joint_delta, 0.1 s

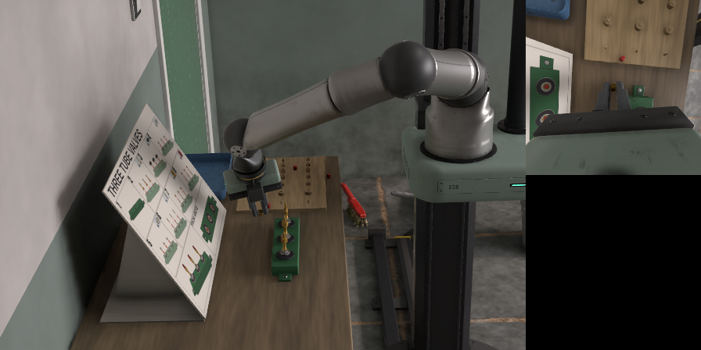R joints 19 67 -66 107 45 57 67, 163 -435 38, -41 7 -91, -16 98 15, 11. Torso joints 520. Base. Camera 1824 -294 893, -90 -7 -42, -5 100 -6

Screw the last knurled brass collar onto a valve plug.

R457581458457454538619489 B500500500
